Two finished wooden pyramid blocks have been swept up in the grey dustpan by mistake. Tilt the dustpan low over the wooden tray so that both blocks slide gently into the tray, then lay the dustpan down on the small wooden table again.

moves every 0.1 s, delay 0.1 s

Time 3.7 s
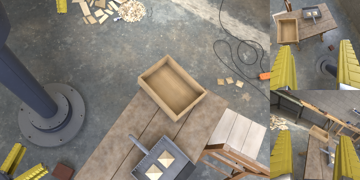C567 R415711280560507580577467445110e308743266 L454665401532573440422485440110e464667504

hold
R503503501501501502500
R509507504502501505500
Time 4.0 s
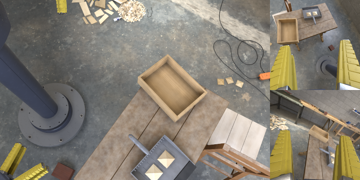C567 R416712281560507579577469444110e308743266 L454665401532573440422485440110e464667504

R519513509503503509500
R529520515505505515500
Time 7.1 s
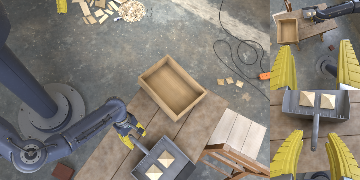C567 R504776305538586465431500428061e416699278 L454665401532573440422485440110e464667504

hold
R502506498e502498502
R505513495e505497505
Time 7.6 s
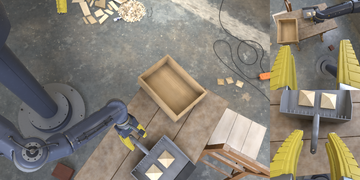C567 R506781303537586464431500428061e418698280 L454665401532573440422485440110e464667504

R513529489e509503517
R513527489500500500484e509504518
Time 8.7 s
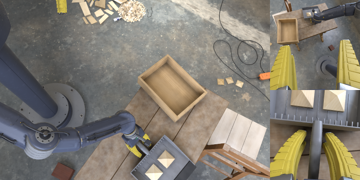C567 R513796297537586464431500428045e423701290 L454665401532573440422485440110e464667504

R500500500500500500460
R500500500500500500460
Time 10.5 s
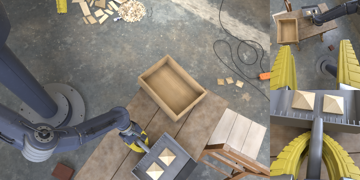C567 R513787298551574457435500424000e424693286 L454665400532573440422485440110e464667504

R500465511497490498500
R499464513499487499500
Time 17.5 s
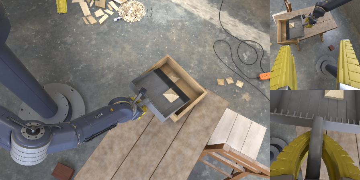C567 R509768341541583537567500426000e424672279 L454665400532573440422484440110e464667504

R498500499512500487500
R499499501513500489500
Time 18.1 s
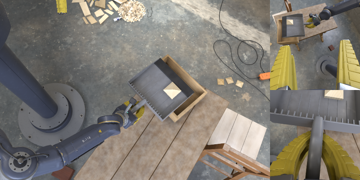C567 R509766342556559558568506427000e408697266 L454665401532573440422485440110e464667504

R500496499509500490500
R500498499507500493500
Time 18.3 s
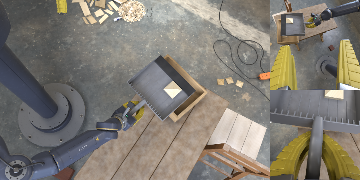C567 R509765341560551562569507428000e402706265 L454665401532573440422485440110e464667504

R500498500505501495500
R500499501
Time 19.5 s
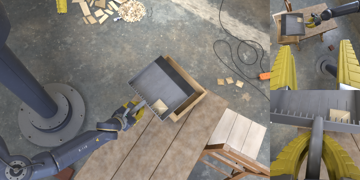C567 R509767342556561556567506426000e411691267 L454665400532573440422485440110e464666504

R499505498486500506500
R500502497489500506500e520468517
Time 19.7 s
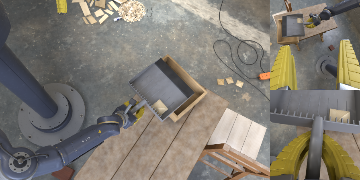C567 R509768341554567551567503426000e418679272 L454665401532573440422485440110e464666504

R499501499492500507500e510487511
R499501499495500505500
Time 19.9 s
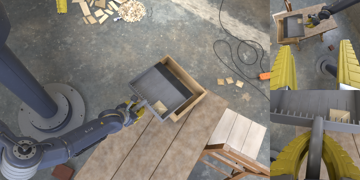C567 R509768341550574545567500426000e421675274 L454665401532573440422485440110e464666504

R500500500498500502500
R500500500499500501500
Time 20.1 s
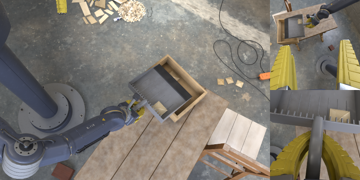C567 R508769341547577543567500426000e422675275 L454665401532573440422485440110e464666504

hold
R501499500501500499500
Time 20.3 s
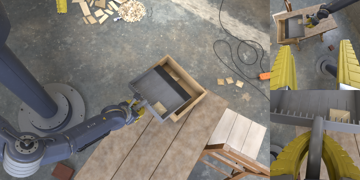C567 R508769341546578542567500426000e422674276 L454665400532573440422485440110e464667504

hold
hold
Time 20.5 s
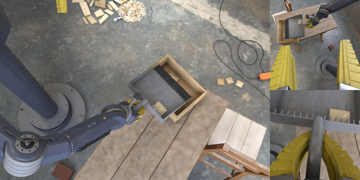C567 R509769341546578542567500426000e422675276 L454665401532573440422485440110e464667504

R500498500500500500500
R500496500498500502500
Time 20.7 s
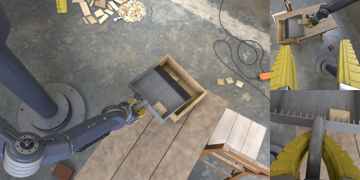C567 R509769341546578542567500426000e422674276 L454665401532573440422485440110e464667504

R501496501496500505500
R502498502494500507500
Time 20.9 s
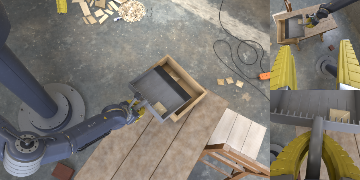C567 R509768341543582539567501426000e423672278 L454665400532573440422485440110e464667504

R503501503493500507500
R505501503493501507500
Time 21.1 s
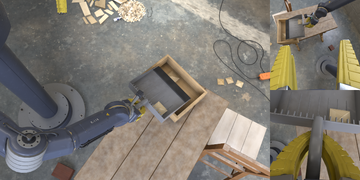C567 R509768341538585536567501426000e426670282 L454665400532573440422485440110e464666504

R505499504494501507500
R505495504494500507500
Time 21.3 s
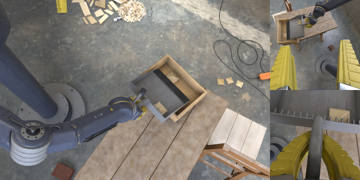C567 R510768342533589531566501425000e429669287 L454665400532573440422485440110e464666504

R506492505494500507500
R507489506494500507500
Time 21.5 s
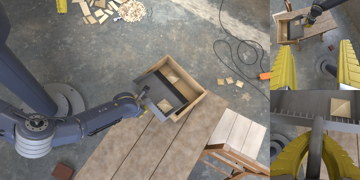C567 R511767343528592526566502425000e432667292 L454665400532573440422485440110e464666504

R508490506494500507500
R509490506494500506500
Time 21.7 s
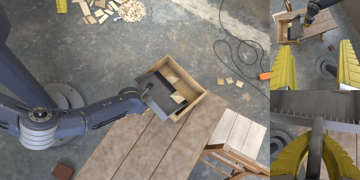C567 R513765344522595522566502425000e434666298 L454665401532573440422485440110e464666504

R509490507494500506500
R508488507494500506500
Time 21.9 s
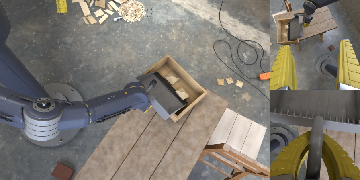C567 R515763345516597517566502425000e436665304 L454665400532573440422485440110e464666504

R506489505496500504500
R504492504498500501500
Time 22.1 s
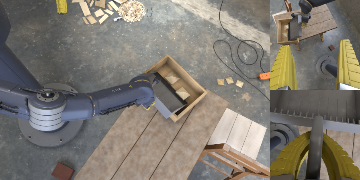C567 R516761347511599513566502425000e438665310 L454665401532573440422485440110e464666504

R502495501500500500500
hold
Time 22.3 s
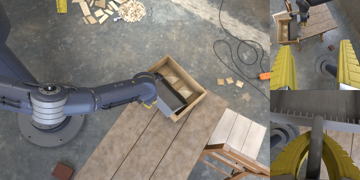C567 R517759348510599511566502425000e438664311 L454665400532573440422485440110e464666504

hold
hold
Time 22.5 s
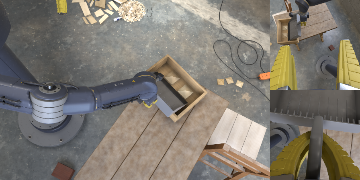C567 R517759348510599512566502425000e438664311 L454665401532573440422485440110e464667504

hold
R499497499500500497500
R497493497501500495500
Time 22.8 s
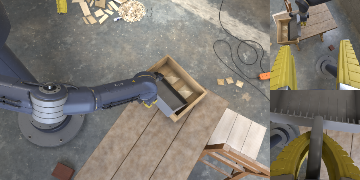C567 R517759348510599512566502425000e438663310 L454665401532573440422485440110e464667504

R494486494505500493500
R491482491508500491500
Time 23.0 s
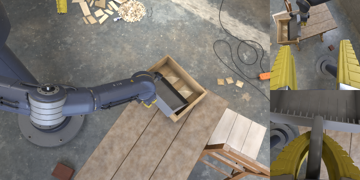C567 R515756346516598514566500425000e437660304 L454665401532573440422484440110e464667504

R489481489510501489500
R488484488512502487500
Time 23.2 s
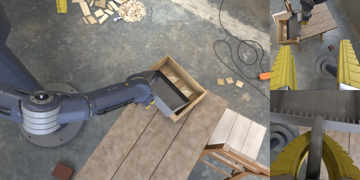C567 R514753345522596518566499425000e433656294 L454665400532573440422484440110e464667504

R492496487511506488500
R496509487509510491500
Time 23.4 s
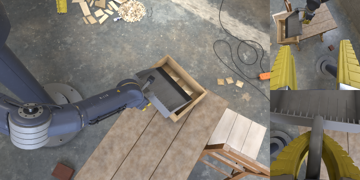C567 R511751342532591525564499423000e428654285 L454665401532573440422484440110e464667504

R499514486506513494500
R499512483503516495500e494505489
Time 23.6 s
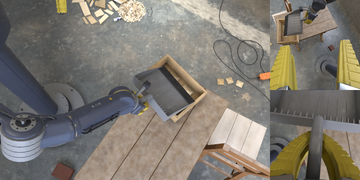C567 R511754339539588527556500417000e427655282 L454665401532573440422484440110e464667504

R499508483502517496500e494509488
R500508483502517497500e493513487
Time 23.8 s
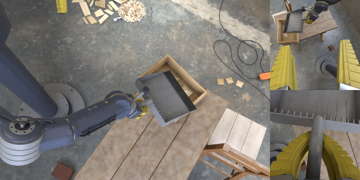C567 R511756335546586522543500410000e425657280 L454665400532573440422485440110e464667504

R501507482502518497500e494513489
R500505483501518497500e495511491
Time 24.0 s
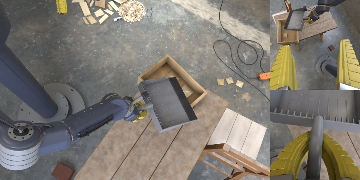C567 R511758332549585518533500406000e424660278 L454665400532573440422485440110e464667504

R500505482501518497500
R500505482501517496500
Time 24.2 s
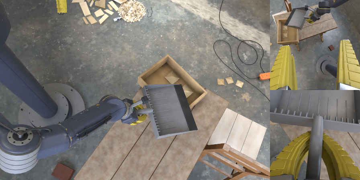C567 R511759327553584509517500401000e423662276 L454665401532573440422485440110e464667504

R500504482500517496500
R500505482500518497500
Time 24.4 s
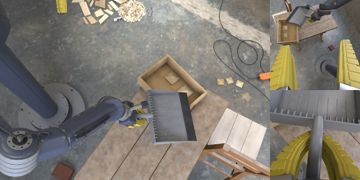C567 R511760324555583504507501400000e422665275 L454665400532573440422485440110e464667504

R501505483500518497500e501507502
R500507483500517497500
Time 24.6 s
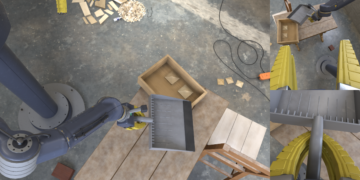C567 R511762319557582494489501401000e422667275 L454665400532573440422485440110e464667504

R500507483499517497500
R499508482499517498500
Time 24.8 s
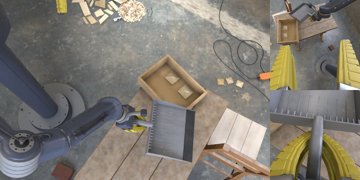C567 R511763316557581489480501402000e422668276 L454665401532573440422485440110e464667504

R500510482499517497500
R500513483499518497500
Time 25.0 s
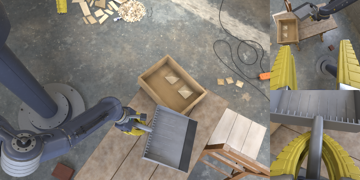C567 R511765311556580479464501407000e423671276 L454665401532573440422485440110e464667504

R499517483499518498500e508509515
R499521484499517498500e509510517
